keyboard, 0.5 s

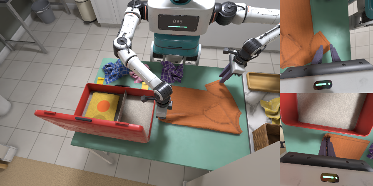R 36 882 368, 0 100 0, 19 0 98, 3. L 393 871 584, -20 98 4, 19 0 98, 30. Base. Camera 932, -8 86 50, 100 9 0

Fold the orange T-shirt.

R> d2 f18 w7 x3
